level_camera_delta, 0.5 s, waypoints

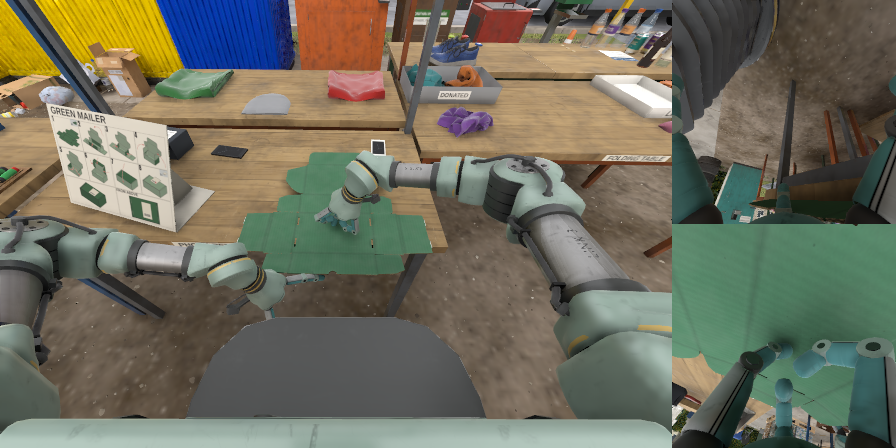R -5 563 477, -30 94 18, -18 13 -97, 11, tips 0 3 145, 16 10 108, -17 9 108. L -123 631 256, 36 93 6, -80 27 54, 142, tips 0 109 127, 93 -53 131, -93 -54 131. Base. Head 0 50. Camera 1380, 0 77 64, 100 0 0

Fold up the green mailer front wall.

R501512496498500499503t500491506i500500500m500500500 L525451504494485505500t500501499i502499498m494499494 B500500500
